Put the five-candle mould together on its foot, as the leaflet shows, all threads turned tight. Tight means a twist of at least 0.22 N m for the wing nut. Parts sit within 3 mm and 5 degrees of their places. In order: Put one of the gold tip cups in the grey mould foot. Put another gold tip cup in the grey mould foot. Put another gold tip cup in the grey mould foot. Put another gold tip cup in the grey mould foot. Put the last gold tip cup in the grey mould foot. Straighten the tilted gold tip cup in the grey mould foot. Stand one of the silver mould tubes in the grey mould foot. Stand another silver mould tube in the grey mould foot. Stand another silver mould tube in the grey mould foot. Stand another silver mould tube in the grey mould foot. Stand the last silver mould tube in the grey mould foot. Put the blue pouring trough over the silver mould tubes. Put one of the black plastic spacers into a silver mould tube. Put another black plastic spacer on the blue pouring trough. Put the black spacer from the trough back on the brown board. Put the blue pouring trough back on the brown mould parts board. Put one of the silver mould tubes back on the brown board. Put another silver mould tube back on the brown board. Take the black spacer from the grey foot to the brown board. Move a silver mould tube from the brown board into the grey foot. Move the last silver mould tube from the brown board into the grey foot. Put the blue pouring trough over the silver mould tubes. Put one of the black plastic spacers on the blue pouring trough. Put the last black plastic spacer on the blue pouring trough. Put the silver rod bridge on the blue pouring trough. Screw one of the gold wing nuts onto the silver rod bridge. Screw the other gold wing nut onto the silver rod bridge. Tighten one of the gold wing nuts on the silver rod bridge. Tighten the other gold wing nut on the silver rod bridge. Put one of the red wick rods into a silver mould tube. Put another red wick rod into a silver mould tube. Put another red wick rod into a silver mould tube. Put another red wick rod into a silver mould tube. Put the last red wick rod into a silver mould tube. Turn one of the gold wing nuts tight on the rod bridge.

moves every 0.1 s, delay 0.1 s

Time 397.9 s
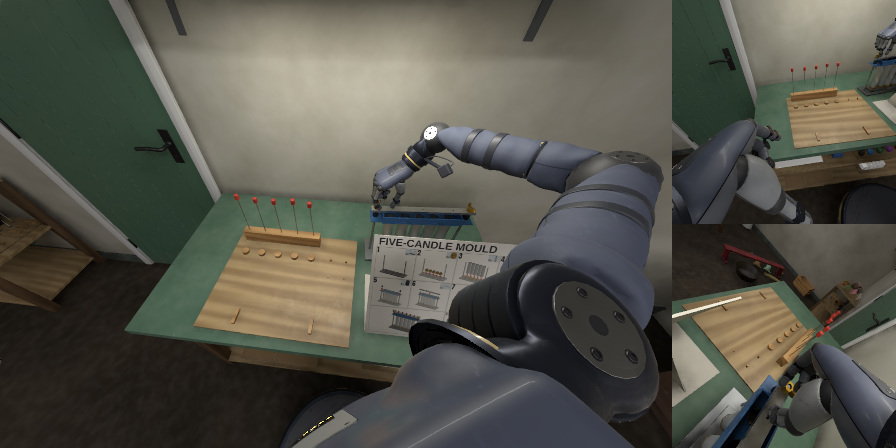C547 R536612381500600500402500483016t515522624i517563624m506543574r490541566l478539559e605551326 L379588260550587504508500400072t515512623i516395624m506457574r490460566l478461560e384584170 E465547

R496501519i498511502
R503502518i498507501
R510501514i498504500
R515500508i498500500
R517500501i499497500
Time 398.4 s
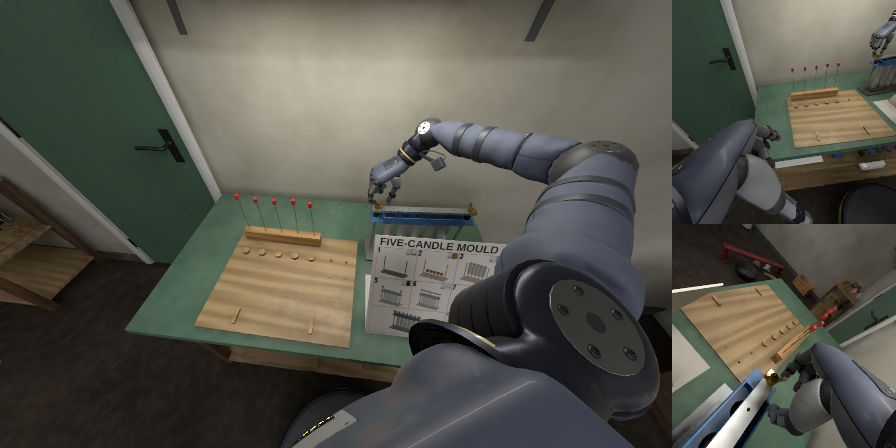C547 R536612387500600500402500482023t515523624i515577626m506544574r490541566l478539559e601549330 L380588260550587504508500400072t515512623i516395624m506457574r490460566l478461560e385584169 E465547

R516500495i499495500
R512501489i500492499
R508501485i501491499
R502501482i502491499
R495501480i501493499
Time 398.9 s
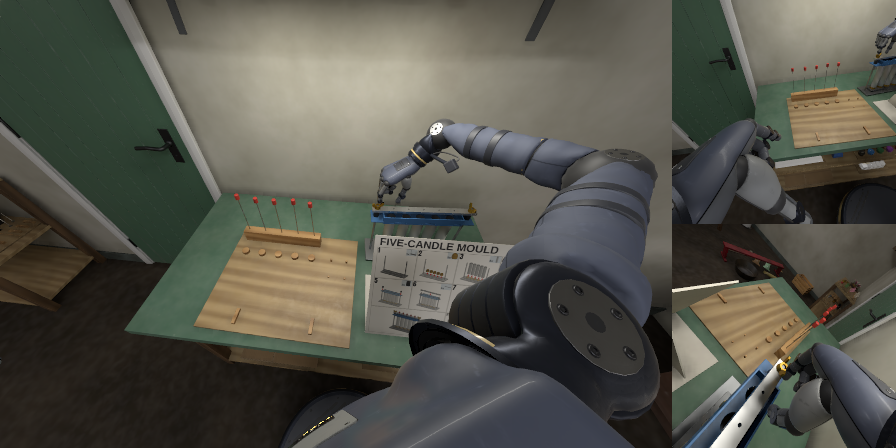C547 R543612385500600501401500483021t515522624i514575625m506543574r490541566l478539559e605551325 L379588260550587504508500400072t515512623i516395624m506457574r490460566l478461560e385584169 E465547

R489500484
R485501489i501497500
R482502498i501502501
R483502505i500504501
R487502511i500506501
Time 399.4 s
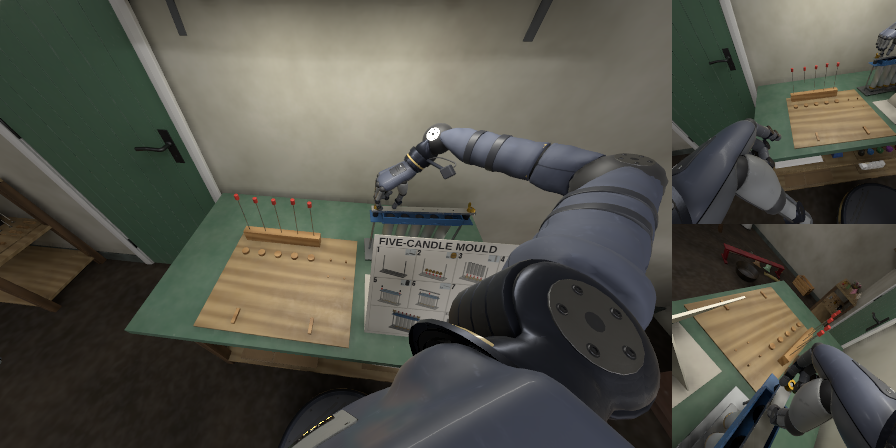C547 R538612380500600500401500483016t515522624i516564624m506543574r490541566l478539559e606551325 L379588260550587504508500400072t515512623i516395624m506457574r490460566l478461560e384584170 E465547

R491501514i499507501
Ri498508501
R498501506
Ri498503500
hold
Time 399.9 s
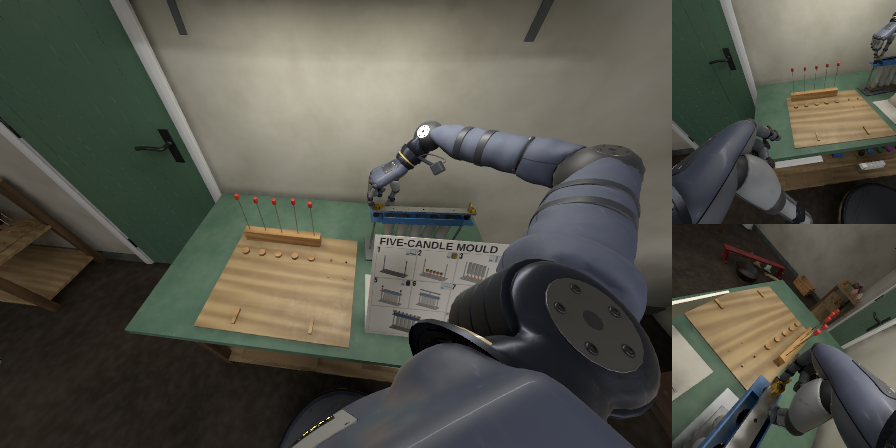C547 R534613384500600500402500482020t515523624i516572626m506544574r490541566l478539559e602550329 L379588260550587504508500400072t515512623i516395624m506457574r490460566l478461560e385584169 E465547

hold
R498500500500497500500t500505500
R497501500500494500500t500504500i500499500
R497501499500493500500t499504500
R497501497500493500500t499503500
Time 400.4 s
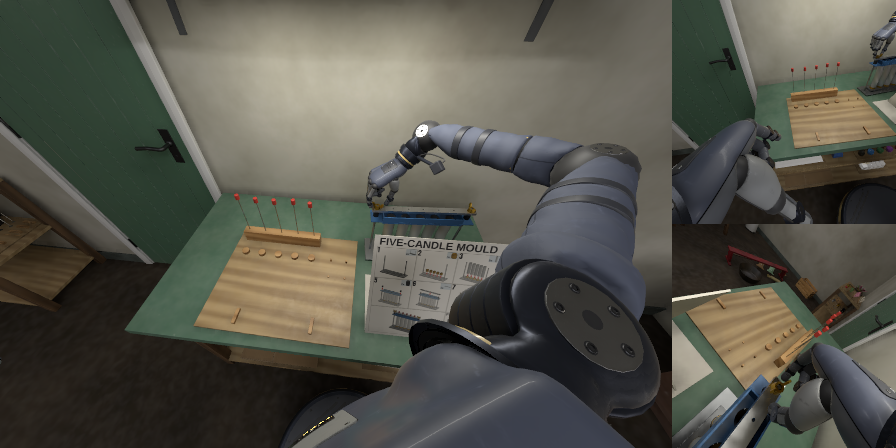C547 R534613384500600500402500478018t515526624i515574625m506544574r490541566l478539559e601550330 L379588260550587504508500400072t515512623i516395624m506457574r490460566l478461560e384584169 E465547

R498501497500493500500t500503500
R498501498500497500500i501495499
R499501499500517500500t502512497i502485497m500500498r500500498l501500498
R500501499500538500500t502522492i503475492m500500497r500500497
R501501498500546501500t503528489i504472490m500500497l501501497
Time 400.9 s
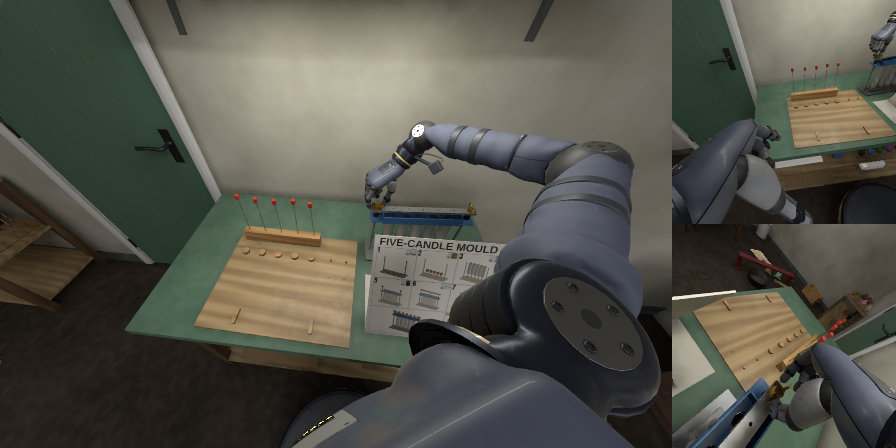C547 R533613383501600500402501479010t515530624i516568625m506544574r490541566l478539559e602550330 L380588260550587504508500400072t515512623i516395624m506457574r490460566l478461560e385584169 E465547

R500500499500544501500t503520492i503480493m500500497r500500497
R499499500500541501500t503517494i501484495m500500497r500500497l501500498
R499499499500539501500t505516495i499486495m500500497l500500498
R499500500500537500500t506514495i500488496m500500497r500500497l500500498
R499500500500537500500t505511496i501491497m500500497l500500498
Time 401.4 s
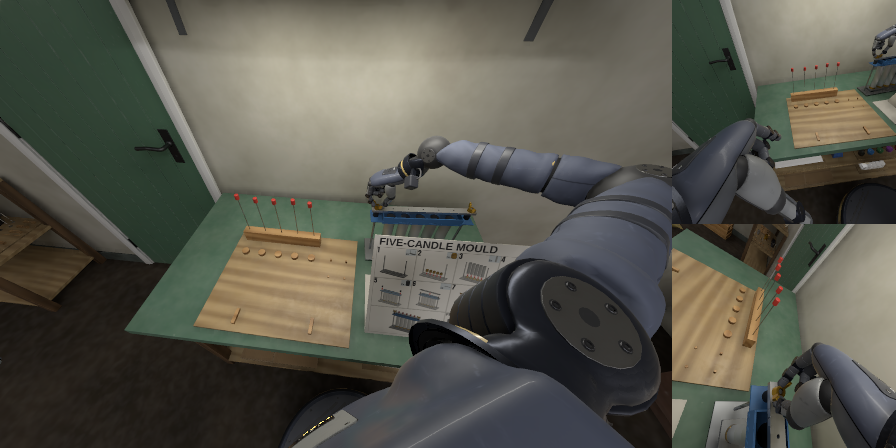C547 R533613383500600500416500554002t513535623i517560624m506544569r490540561l479540555e611553318 L379588260550587504508500400072t515512623i516395624m506457574r490460566l478461560e385584170 E465547

R499500500500538500500t505508498i500495499m500500497r500501497l500501498
R499500500500539500500t504504499i499498499m500500497r500501497l500501498
R499500500500542500500t504503500i499499500m500501498l500501498
R499500501500546500500t504501500i500501500r500501499
R500500501500549500500t504502500m500500501r500501501l500500501e475495531
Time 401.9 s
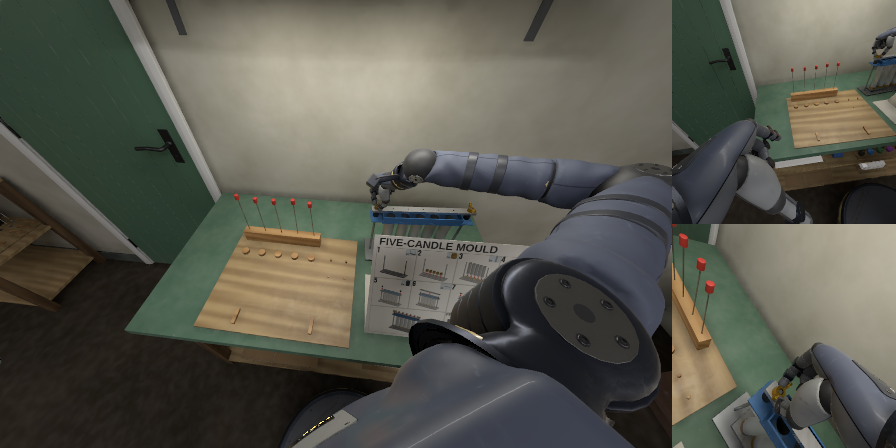C547 R533613383500600500472500596003t513534623i516561624m506544564r490541557l478541552e610552320 L379588260550587504508500400072t515512623i516395624m506457574r490460566l478461560e384584170 E465547

R500501501500551499500m500500502
R499500501500546499500t502503500i499499500m500500503r500500502l501499502e465491534 Le500500500
R499500501500538499500t502504499i499498500m500500502
R500500501499524499500m500500501
R501501500499511499500i500499500
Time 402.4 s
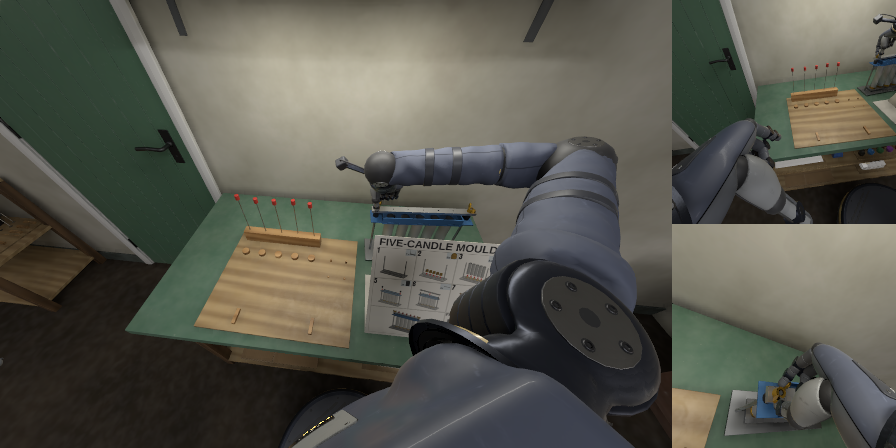C547 R532614383499600501551500586004t510533624i516562624m506544566r490542559l479540553e595549335 L379589260550587504508500400072t515512623i516395624m506457574r490460566l478461560e385584169 E465547

Rt506502500i499500500
Rt506501500i500501500m500500502r500500501l500500501
Ri499502501r500499502l500500502
Rt505499501m500500503r500499503
Rm500500503l500500502
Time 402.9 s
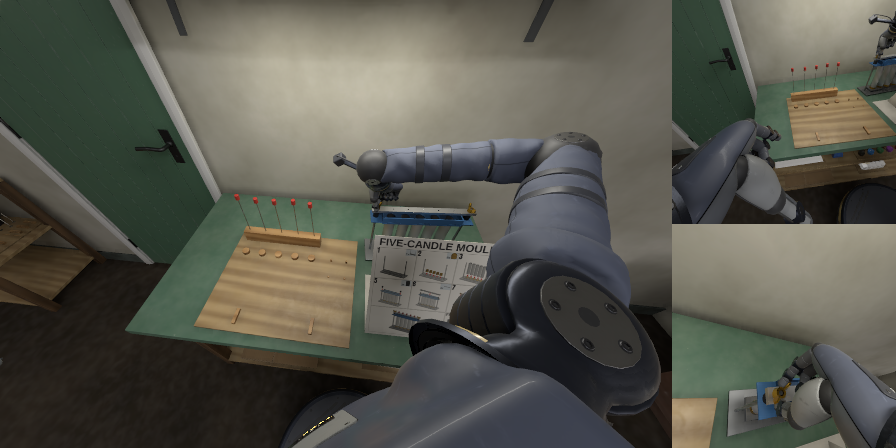C547 R532614383500600500559500581005t510533623i516562625m506544568r490541560l479540555e593549337 L379589260550587504508500400072t515512623i516395624m506457574r490460566l478461560e385584169 E465547

R502502500t505499501r500500502
R502502499t505499500l500499502
Rm500500501r500500502
Rt505499500m500500502
hold
R502501499499505500500l501500501
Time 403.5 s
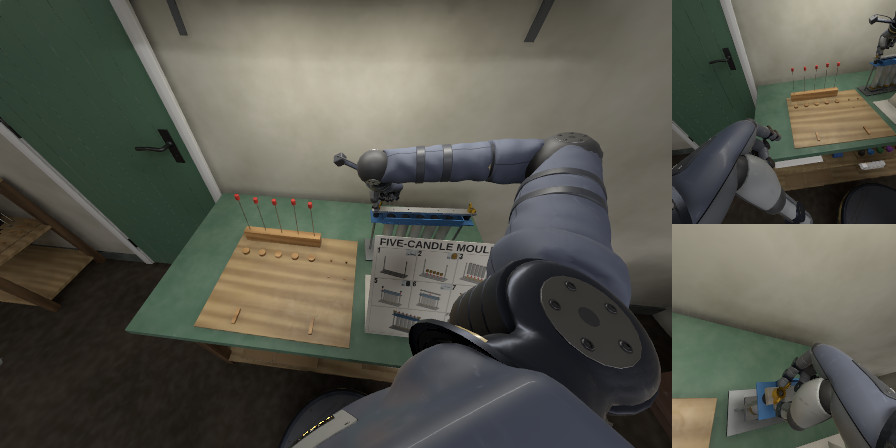C547 R533614383500600501559500581006t511532623i516561625m506544571r490541564l478539558e593549337 L379589260550587504508500400072t515512623i516395624m506457574r490460566l478461560e385584169 E465547

R502501499499516500500
R501502499500526500500t504499501r500500501
R501502499500531499500
R501501499499532500500m500500501e476498514
R501501499499533500500
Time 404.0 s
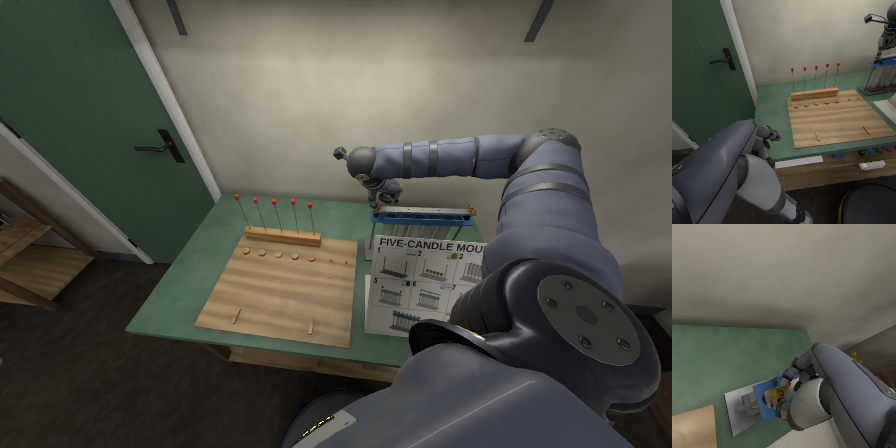C547 R533614383500600501581500559006t511531624i516561625m506544572r490541565l479539559e587549342 L380589260550587504508500400072t515512623i516395624m506457574r490460566l478461560e385584169 E465547

R501502499499528500500t505503500
R501502499500516500500t505500500
hold
Rt505500500
hold
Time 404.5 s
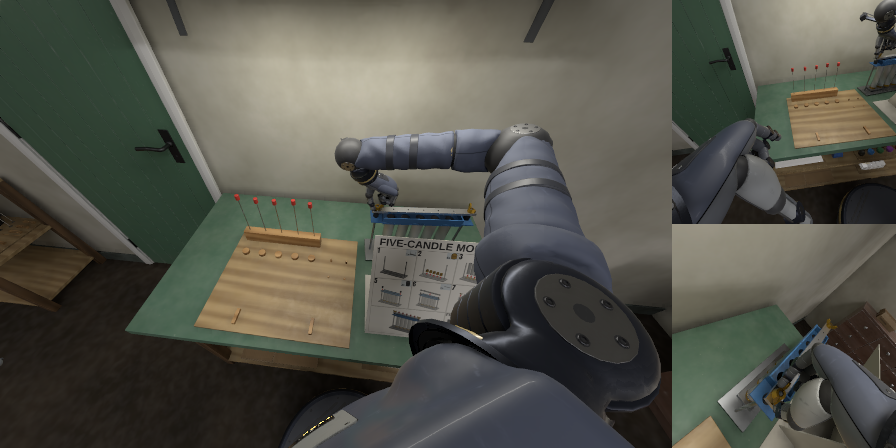C547 R533614383500600501597500525007t510530624i517561625m506544573r490541565l479539559e580549345 L380589260550587504508500400072t515512623i516395624m506457574r490460566l478461560e385584169 E465547

R501502499499508500500
R501502499499526500500
R500502499499539500500e480495509 Le499500500
R500502499499540500500e479487508
R500502499499531500500e485488505
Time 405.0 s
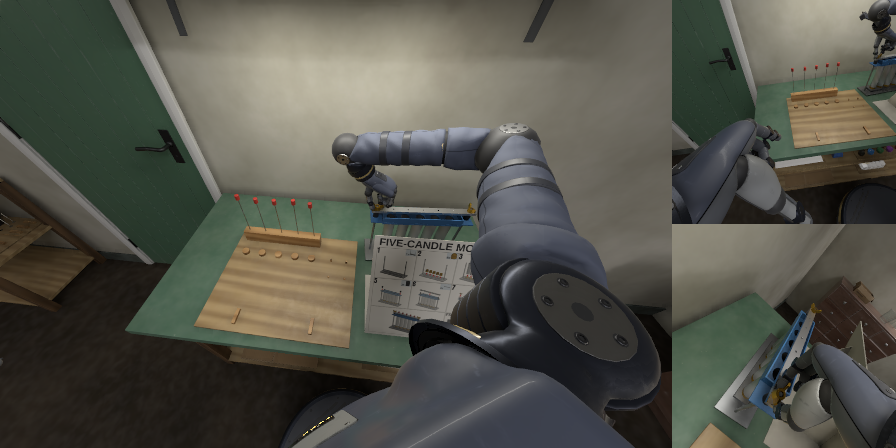C547 R533614383500600500600500494008t510529624i517560625m506544573r490541565l479539559e575549348 L379589260550587504508500400072t515512623i516395624m506457574r490460566l478461560e385584169 E465547

R500502499499517500500
hold
hold
R500501499500486501500
R500501499500472501500i498504501e510495496
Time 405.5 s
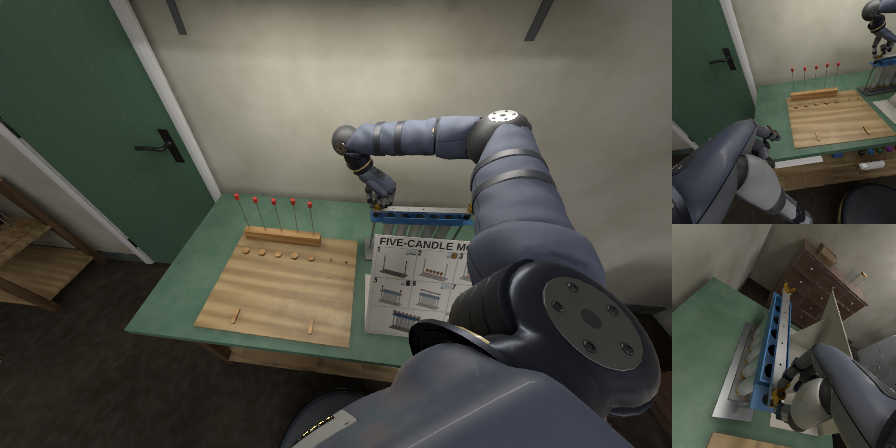C547 R533613383501600500594499466008t509529624i517560625m506544573r490541565l479539559e571545349 L379588260550587504508500400072t515512623i516395624m506457574r490460566l478461560e384583169 E465547

R500500499500471500500t505499501i499505501r500499501l500500501
R500496500500478500500t503498500i499506500m500500501
R500487501500486500500
R500478501500492500500t500498500
R502473500500490500500t500499500
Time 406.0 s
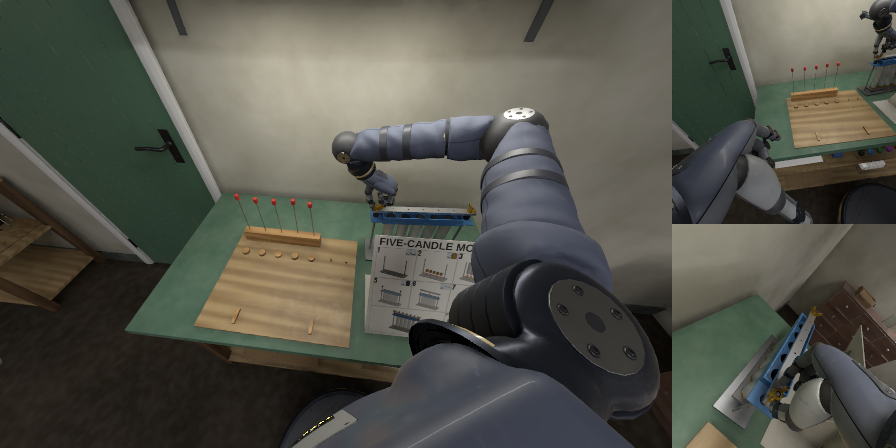C547 R533611383500600500600500507012t515528624i515566625m506544574r491540566l479539559e576543347 L379588260550587504508500400072t515512623i516395624m506457574r490460566l478461560e384584169 E465547

R504471500500485500500
R508471500500481500500
R511473501500480500500
R514475501500481500500
R517476501500481500500
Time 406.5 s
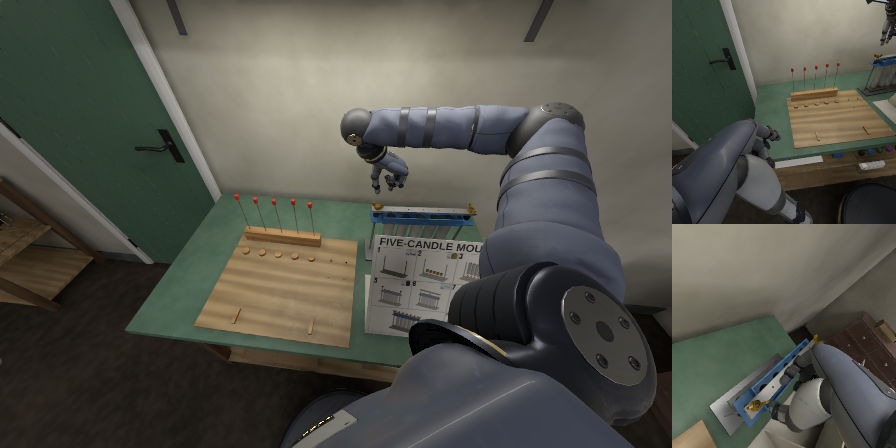C547 R536596383500600500594500534013t515527624i515567625m506544574r491540566l479539559e585540342 L379589260550587504508500400072t515512623i516395624m506457574r490460566l478461560e385584169 E465547

R519477501501481500500
R521479500501481500500
R524482500500480500500
R526485500500480500500
R527487500500481499500
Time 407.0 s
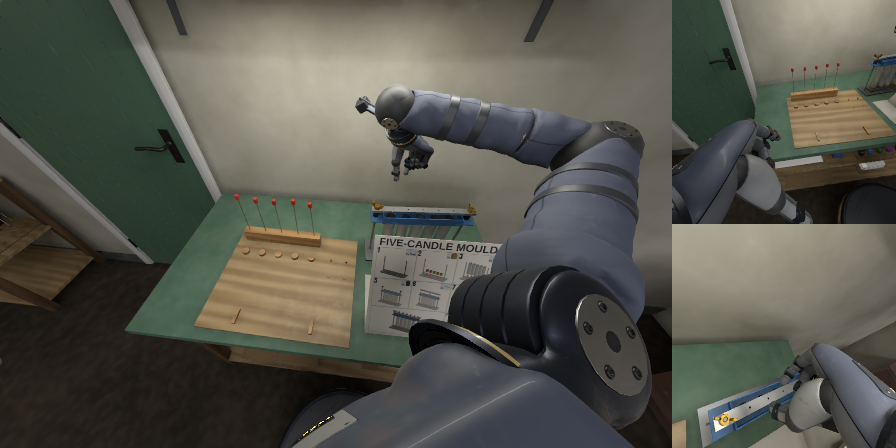C547 R547585383500600500576500565013t515527624i515567625m506544574r491540566l479539559e600544331 L379589260550587504508500400072t515512623i516395624m506457574r490460566l478461560e385584169 E465547

R527488499500481499500
R528491499500481500500
R529493499500481500500e520527470
R529495498501480500500
R529497498501480500500
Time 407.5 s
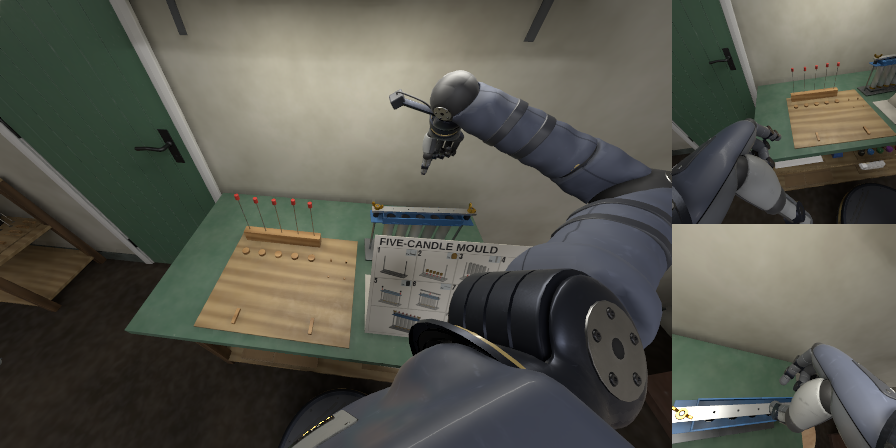C547 R562579383500600500548500587013t515527624i515567625m506544574r491540566l479539559e612555316 L379588260550587504508500400072t515512623i516395624m506457574r490460566l478461560e385583169 E465547

R530500498500481499500
R530502498500481499500
R530504497500480500500e506524474
R529506497500480500500e504523476
R528509497500481500500e503519479
